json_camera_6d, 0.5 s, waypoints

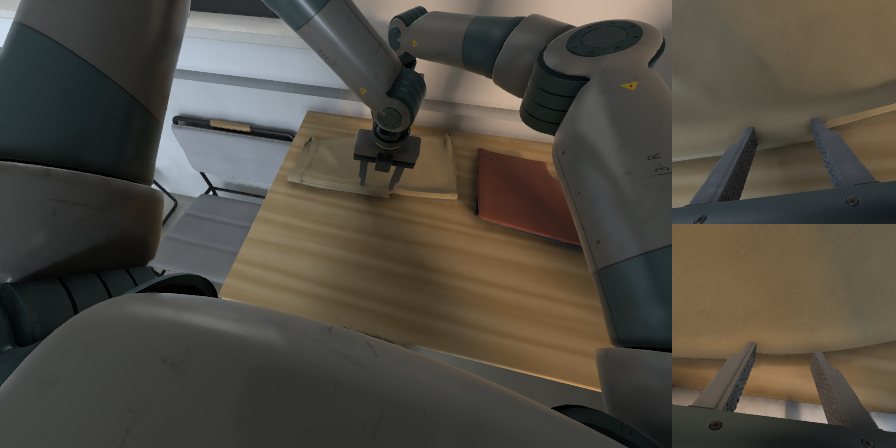R 162 -309 717, 3 39 92, -98 -19 11, 66. L 111 -111 602, 4 33 94, 98 19 -11, 66. Base. Camera 501, 0 -51 -86
{"right": {"position": [0.162, -0.309, 0.717], "rotation": [-0.213, 0.903, -0.374, -0.977, -0.186, 0.106], "gripper": 0.066}, "left": {"position": [0.111, -0.111, 0.602], "rotation": [0.213, -0.926, 0.310, 0.976, 0.187, -0.111], "gripper": 0.066}, "base": [0.000, 0.000, 0.000]}

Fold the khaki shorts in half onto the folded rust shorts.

{"right": {"position": [0.162, -0.306, 0.725], "rotation": [-0.215, 0.903, -0.373, -0.976, -0.189, 0.107], "gripper": 0.066}, "left": {"position": [0.112, -0.108, 0.610], "rotation": [0.213, -0.926, 0.310, 0.976, 0.187, -0.111], "gripper": 0.066}, "base": [0.000, 0.000, 0.000]}
